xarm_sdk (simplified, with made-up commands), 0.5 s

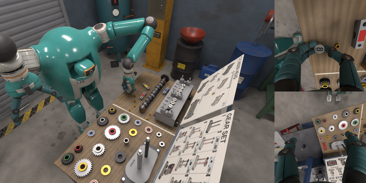R 418 -319 1205, 0 0 -100, 0 100 0, 126, tips 0 -75 146, 12 74 147, -12 74 147. L 307 214 847, 0 1 -100, 100 4 0, 19, tips 0 18 145, 12 -16 147, -12 -19 146. Base. Camera 901 -341 1629, -49 53 -70, 73 69 1
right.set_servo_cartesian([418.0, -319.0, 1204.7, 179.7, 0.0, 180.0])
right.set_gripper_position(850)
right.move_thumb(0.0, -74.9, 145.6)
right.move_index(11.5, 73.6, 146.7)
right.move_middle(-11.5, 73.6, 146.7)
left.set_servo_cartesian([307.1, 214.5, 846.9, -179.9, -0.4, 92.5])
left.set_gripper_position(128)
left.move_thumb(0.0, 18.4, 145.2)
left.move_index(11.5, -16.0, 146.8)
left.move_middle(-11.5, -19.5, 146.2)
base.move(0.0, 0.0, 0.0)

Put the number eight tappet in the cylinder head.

left.set_servo_cartesian([362.2, 214.8, 888.6, -180.0, -0.4, 92.1])
left.set_gripper_position(29)
left.move_thumb(0.0, 7.4, 141.2)
left.move_index(11.5, -7.0, 143.8)
left.move_middle(-11.5, -12.5, 144.2)
base.move(-0.1, 0.2, 0.0)
